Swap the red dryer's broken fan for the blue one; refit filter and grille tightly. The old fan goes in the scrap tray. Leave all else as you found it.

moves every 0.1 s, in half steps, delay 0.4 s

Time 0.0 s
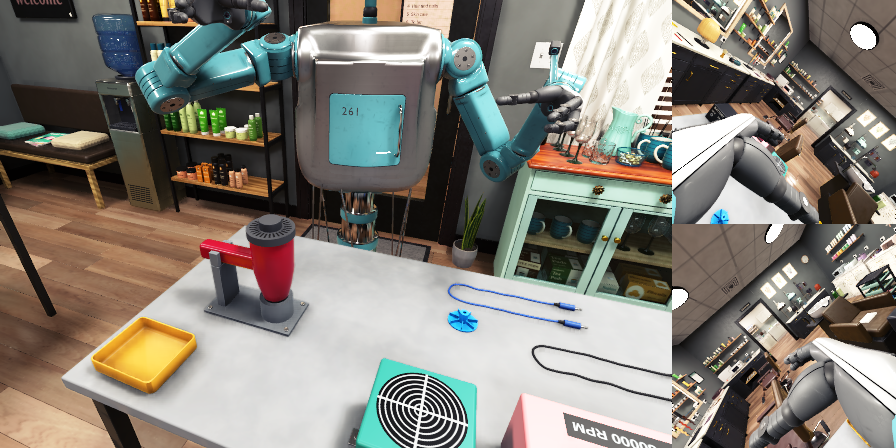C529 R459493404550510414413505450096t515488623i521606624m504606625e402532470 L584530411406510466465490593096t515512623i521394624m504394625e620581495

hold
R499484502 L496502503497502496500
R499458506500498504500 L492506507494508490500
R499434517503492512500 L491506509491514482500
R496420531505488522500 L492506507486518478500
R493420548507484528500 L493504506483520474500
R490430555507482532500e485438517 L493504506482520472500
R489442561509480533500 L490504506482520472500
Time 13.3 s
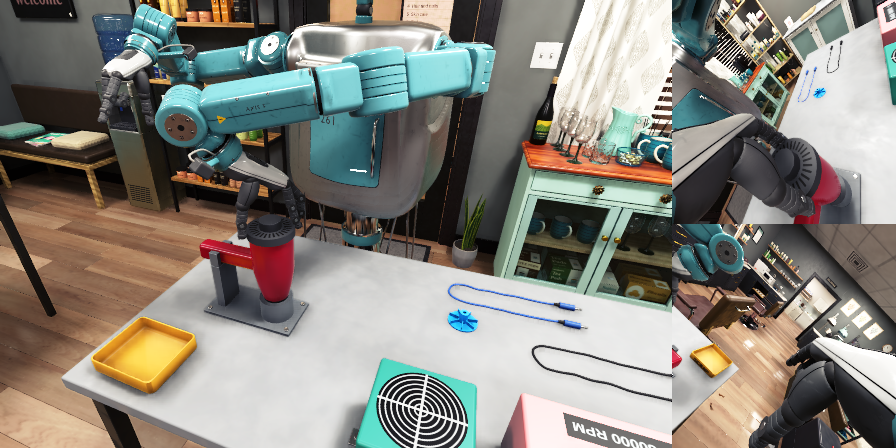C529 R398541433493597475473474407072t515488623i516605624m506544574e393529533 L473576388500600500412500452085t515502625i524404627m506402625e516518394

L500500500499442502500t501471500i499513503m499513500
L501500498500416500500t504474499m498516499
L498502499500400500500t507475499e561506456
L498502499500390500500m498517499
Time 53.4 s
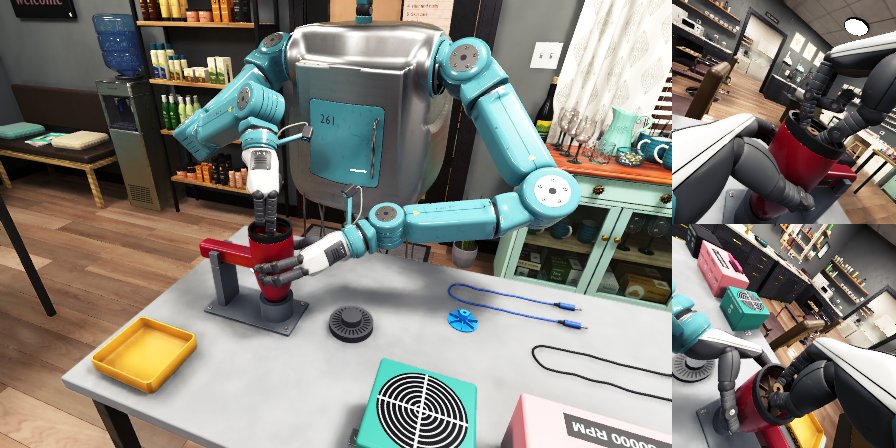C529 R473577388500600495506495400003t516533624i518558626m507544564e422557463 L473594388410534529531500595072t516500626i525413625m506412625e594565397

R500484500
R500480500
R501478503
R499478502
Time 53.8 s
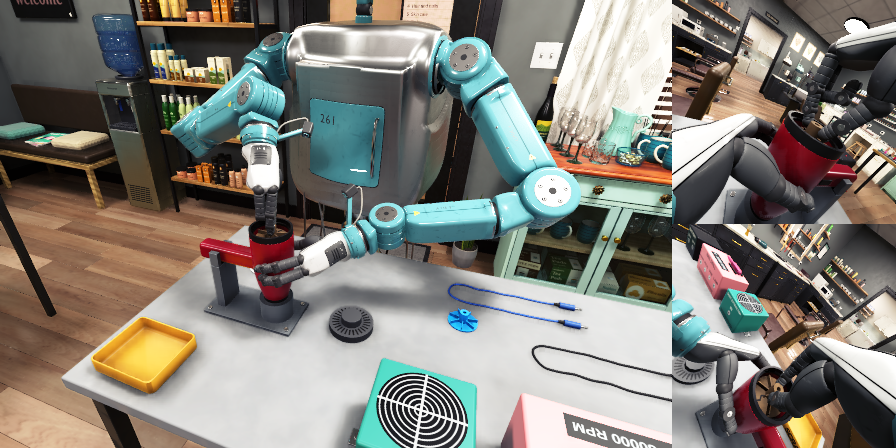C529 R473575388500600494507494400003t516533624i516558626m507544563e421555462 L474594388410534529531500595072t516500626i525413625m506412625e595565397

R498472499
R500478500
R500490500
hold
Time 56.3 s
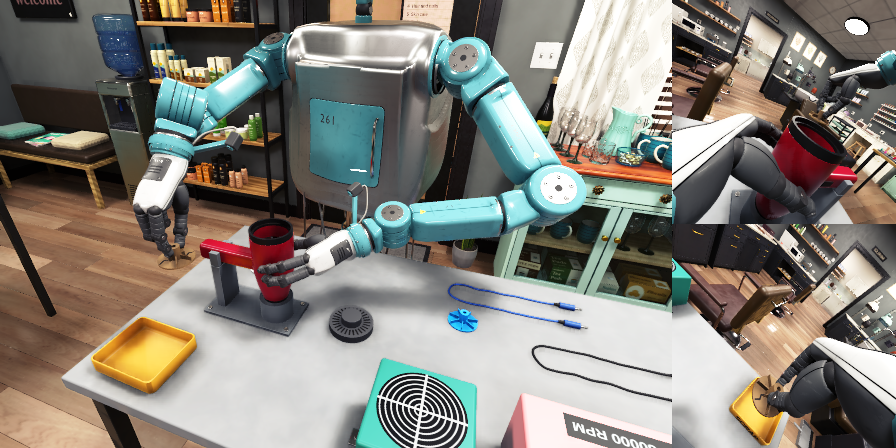C529 R436577369500600498473498404003t516533624i516558626m507544563e419548460 L477593387411534529531500595082t515503625i525407625m506406626e598565399

R485582491500516500500 L530492497494492462500
R495564496498510499500 L529494498494492462500
R499542497e512506497 L529494500494494462500
R502522501 L529496500494494462500
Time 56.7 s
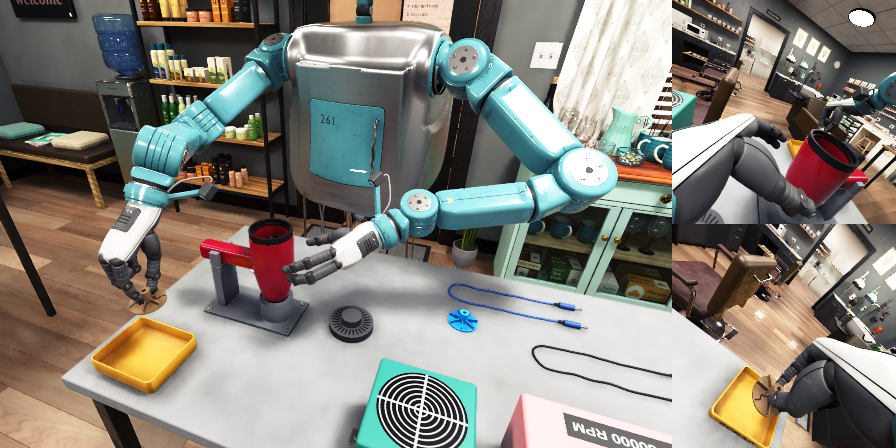C529 R424594362500600500456500410003t516533624i516558626m507544563e424551457 L488589384414543526529499596088t515504625i524401625m506401626e608556397

L529496500494492462500
R500502500 L528496502494492462500
L526496501494492462500
L524498500494492462500
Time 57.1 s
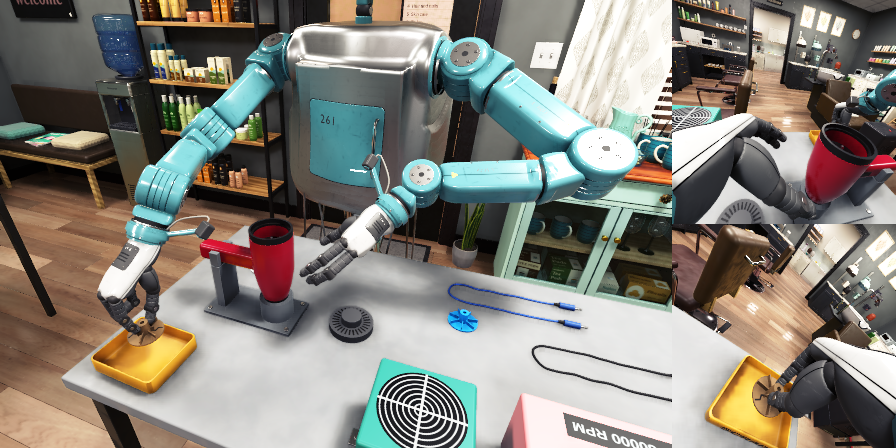C529 R422608361501600500449500414003t516533624i516558626m507544563e429554455 L495588383427566519522496597090t515505624i524401625m506401626e608547392

L526498501494492462500e458494476
L526498501494492462500e459492474
L526500501493494463500e455494479
L524500500494494466500e457492479
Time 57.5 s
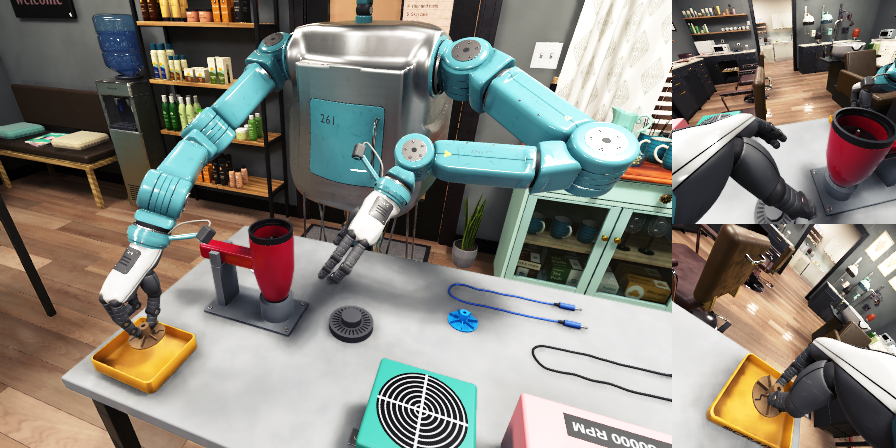C529 R422609361500600500449500414003t516533624i516558626m507544563e429554455 L502588383447584512515495599090t515505624i524401625m506401626e603544388

L522500500497494470500e462492482
L522500500497494479500e476494491
L520502500498496486500
L513502502
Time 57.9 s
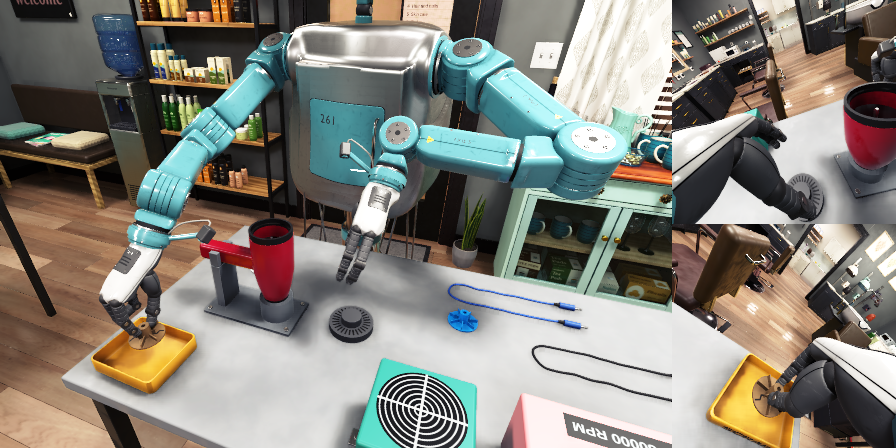C529 R422609361500600500449500414003t516533624i516558626m507544563e429554455 L509588383471595506509497600090t515505624i524401625m506401626e595543383

L506502501
hold
L500500500
hold
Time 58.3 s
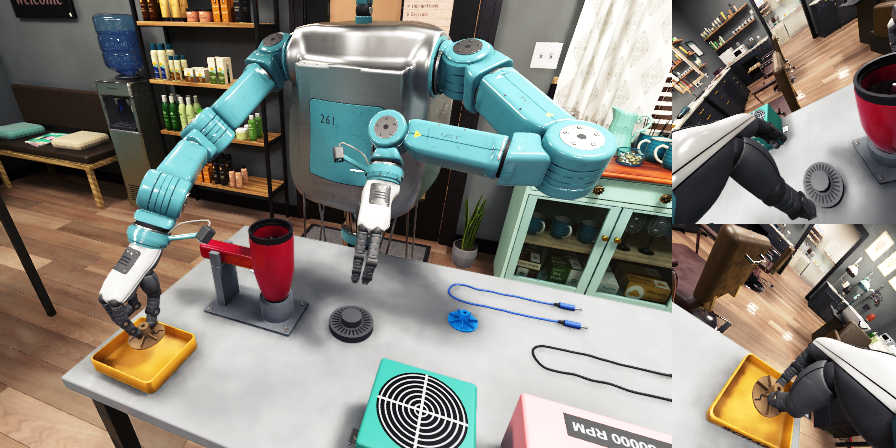C529 R422609361500600500449500414003t516533624i516558626m507544563e429554455 L514588383487599503505498600090t515505624i524401625m506401626e590542381

R498510499 L503504493500496500500t500494500i500506500m500505500
R494528499t501520493i504479491 L510510483499488497500t500488500i500512500m500511500
R494540499 L517514477500478496500t500488500i500512500m500511500
R498540499 L520514481502470496500t500488500i500512500m500512500
R500534500 L524512487503464495500t500488500i500512500m500512500
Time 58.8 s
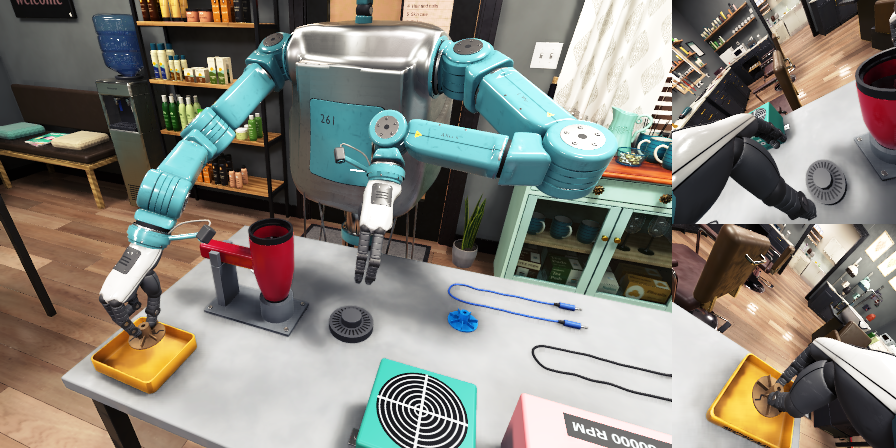C529 R422609361500600500449500414003t516533624i516558626m507544563e429554455 L515589383488599503505498600090t515505624i524401625m506401626e590542381

R500530500 L528510493501462494500t500488500i500512500m500512500
R500522500 L530512497501462494500t500490500i500512500m500512500e486504498
L535512497501462494500t500491500i500511500m500512500e492492494
L546514497501460494500t500491500i500505500m500506500e498476490
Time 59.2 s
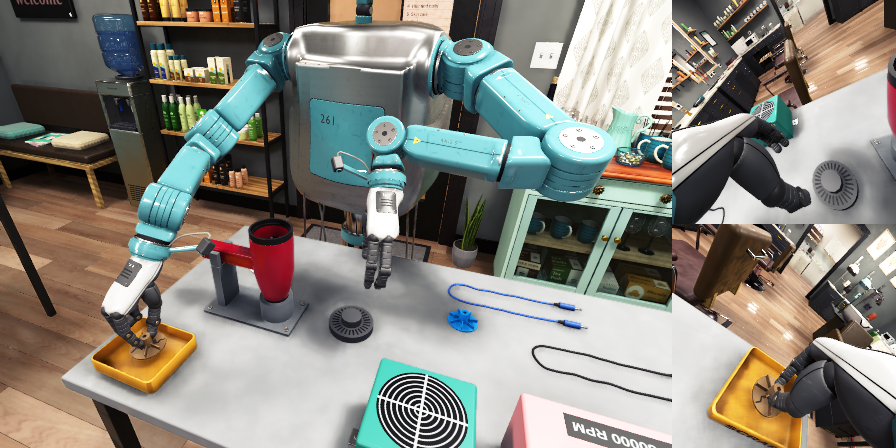C529 R421616361501600500449500414003t515533624i517558626m507544563e432555454 L518591379490599502490497600064t515493624i524414625m506413626e590543382

L556518502501460494500t500499500i500502500e509468491
Rt505520493i502480492 L573522506501462494500t500497499i500503499m500503499e526466497
L591526510503466495500t500499500i500502500e554478512
L603530516503472495500t500497500m500502500e574490526
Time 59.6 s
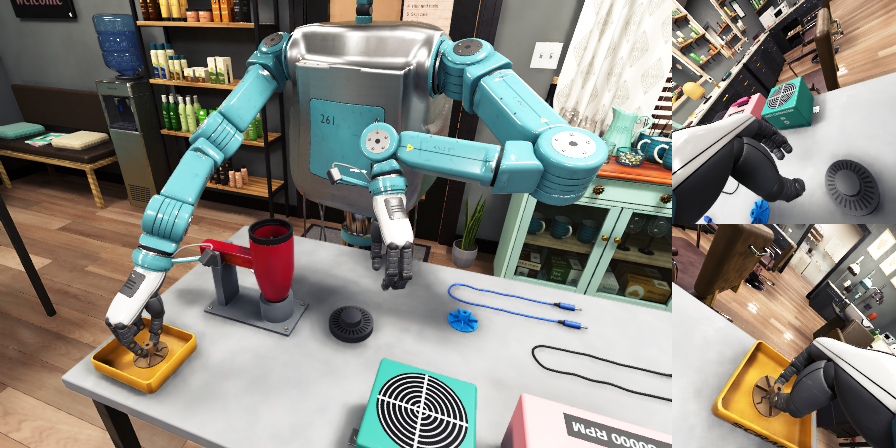C529 R421620361500600500449500414003t514533624i518557626m507544563e434556454 L524594378493600500463498593037t515480624i524429626m506428626e588544381

L608532520502480496500t500492499i499503500m500503499e584490538
L602534522501488498500t500499500i500501500m501500500
L593536524501492498500t500496499i500502499m500502499
L570536520t500502501i500499500m500499501
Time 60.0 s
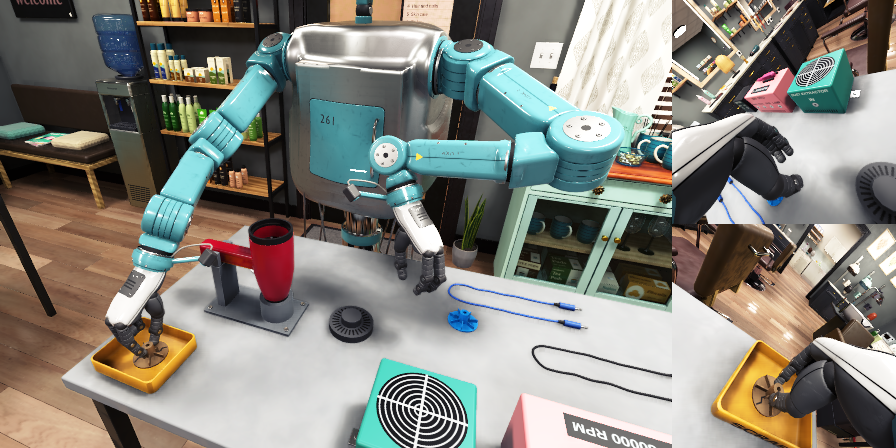C529 R421620361500600500449500414003t514533624i519557626m507544563e434556454 L539598379497600500440499580028t515476624i524433625m506433625e594538381

Rt506520493i500480491 L541536511i500499500
L518528504
hold
Rt507521493i496480491
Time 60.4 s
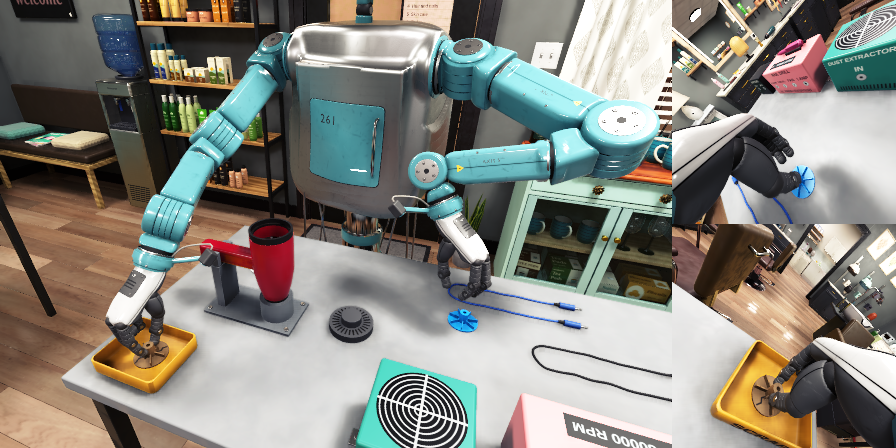C529 R421620361500600499449500414003t515533624i520557626m507544563e434556454 L561605384499600500431499573022t515472624i524435625m507434625e611536390

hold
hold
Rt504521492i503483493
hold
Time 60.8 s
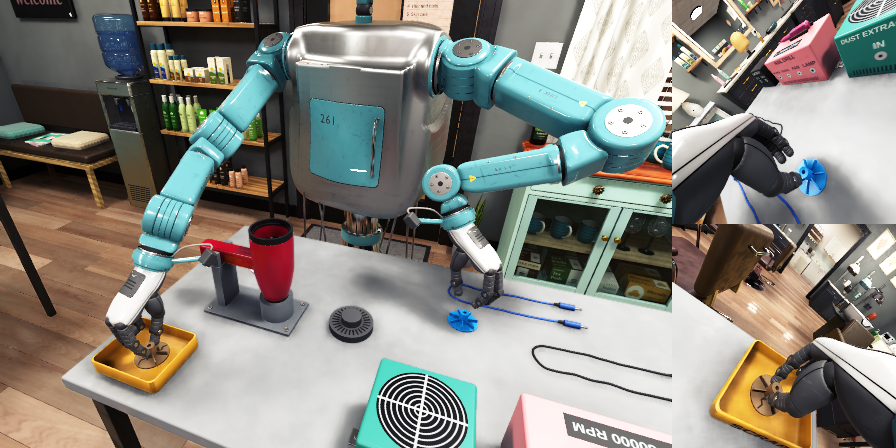C529 R421620361500600500449500414002t515533624i525556626m507544563e434556454 L566611385499600500431499572024t515473625i524434625m506434626e615536393

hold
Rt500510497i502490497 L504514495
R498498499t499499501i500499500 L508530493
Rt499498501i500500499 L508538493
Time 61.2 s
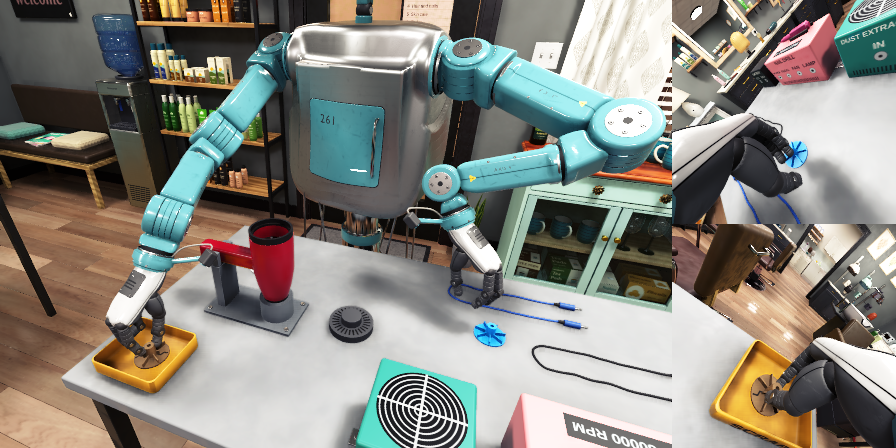C529 R421620361500600500449500414003t521532625i516557626m507544563e434556454 L566611385499600500431499572025t515473625i524434625m506434626e615536393

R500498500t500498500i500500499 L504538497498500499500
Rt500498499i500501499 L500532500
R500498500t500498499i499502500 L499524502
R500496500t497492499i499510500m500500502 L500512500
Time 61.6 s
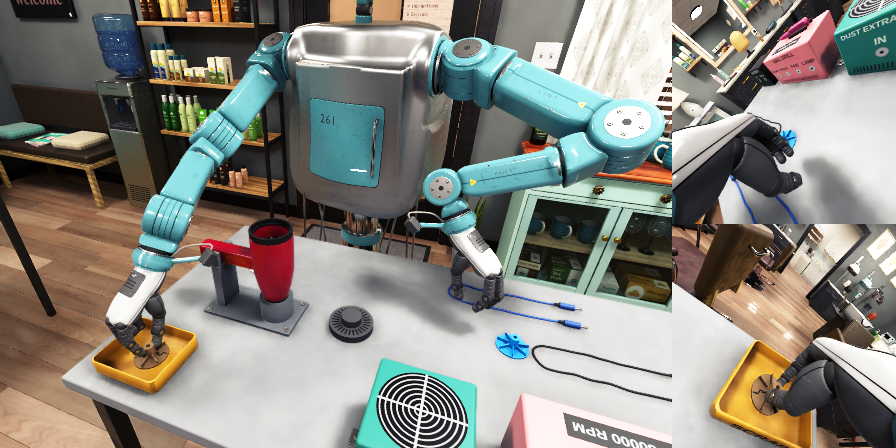C529 R421620361500600500449500414004t521533625i516559626m507545563e434556454 L567613384499600500431499572025t515473625i524434625m506434626e615536393

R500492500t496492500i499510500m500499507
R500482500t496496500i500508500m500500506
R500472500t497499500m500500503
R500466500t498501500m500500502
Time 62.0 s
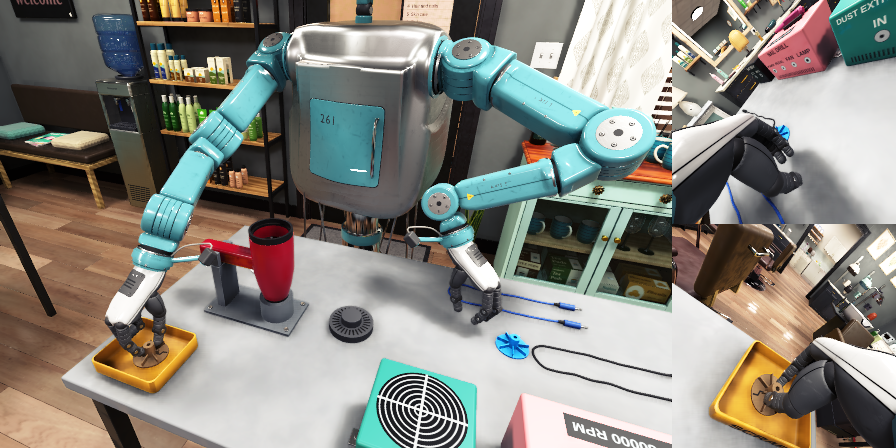C529 R421620361500600500449500414008t521529624i516560625m507545563e434556454 L567620384500600500431500572024t515473625i524434625m506434626e613540393

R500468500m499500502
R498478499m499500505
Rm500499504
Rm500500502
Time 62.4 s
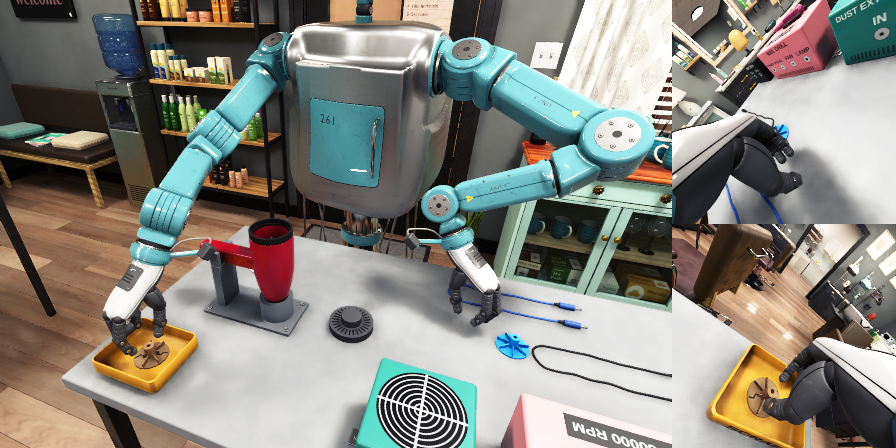C529 R421616361500600500449500414019t517523624i515570625m507544569e432556455 L567621384500600500431500572024t515473625i524434625m506434626e613540393

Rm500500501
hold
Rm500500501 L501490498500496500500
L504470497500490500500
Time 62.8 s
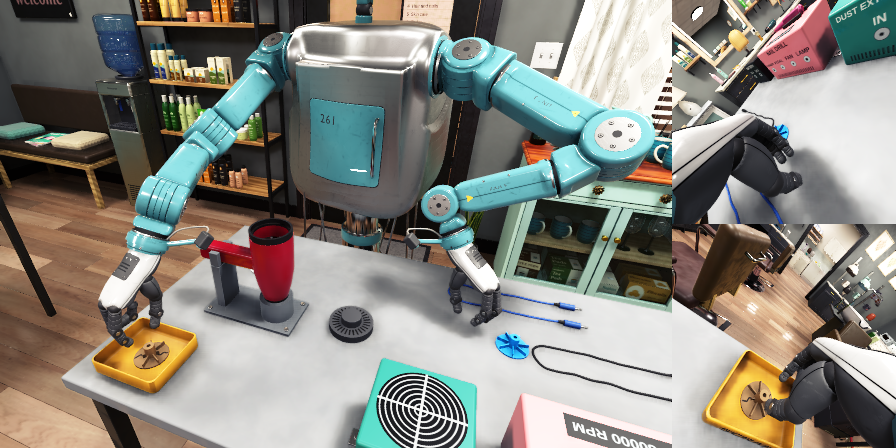C529 R421611361500600500449500414018t516524624i515570625m506543573e430555455 L567621384500600500431500572024t515473625i524434625m506434626e613540393

L518454484500482500500
L542448462500476500500
L561454445501476498500
L568466439500480500500
L557486450500488500500
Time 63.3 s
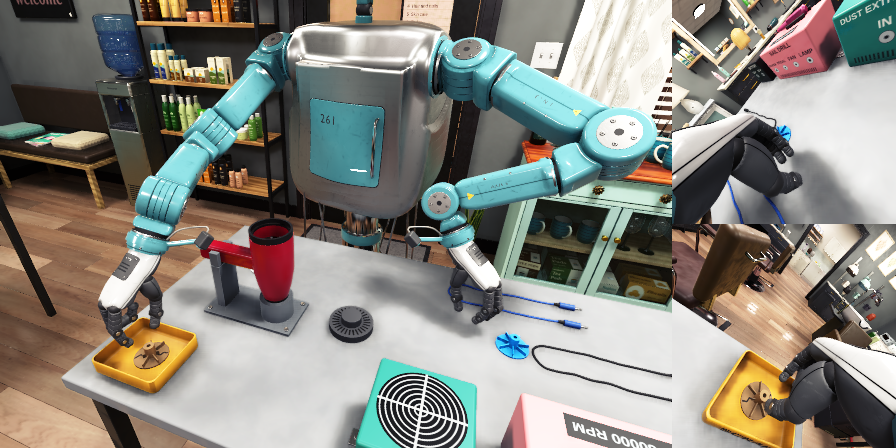C529 R421612361500600500449500414018t516524624i515570625m506543574e430555455 L568618384500600500429500570024t515473625i524434625m506434626e613539393

L537508469500494500500
L518518486
hold
hold
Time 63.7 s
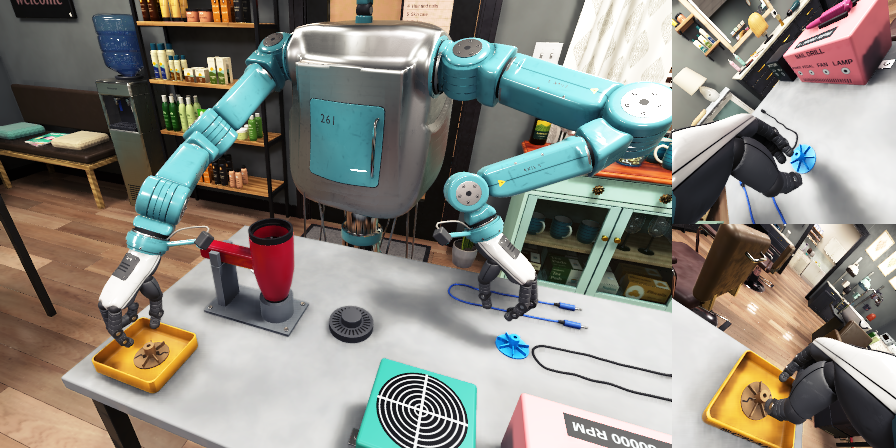C529 R421612361500600500449500414018t516524624i515570625m506543574e430555455 L579609374500600500418500558025t515473625i524434625m506434626e622529398

hold
hold
hold
hold
